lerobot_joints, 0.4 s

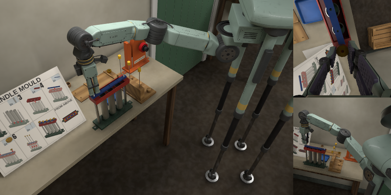R joints -4 107 -84 44 -82 108 -164, 810 295 250, -3 -1 -100, -56 83 0, 24. Torso joints 609. Base. Camera 525 1042 1003, 5 -69 -73, -100 -8 1
{"j1.pos": -3.9, "j2.pos": 106.5, "j3.pos": -84.2, "j4.pos": 43.8, "j5.pos": -81.6, "j6.pos": 107.5, "j7.pos": -163.9, "grip.pos": 20, "t1.pos": 609.2, "forward.pos": 0.0, "left.pos": 0.0, "turn_left.pos": 0.0}

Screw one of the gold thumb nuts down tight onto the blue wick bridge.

{"j1.pos": -5.2, "j2.pos": 106.1, "j3.pos": -84.8, "j4.pos": 41.7, "j5.pos": -81.8, "j6.pos": 108.2, "j7.pos": -164.9, "grip.pos": 13, "t1.pos": 609.3, "forward.pos": 0.0, "left.pos": 0.0, "turn_left.pos": 0.0}
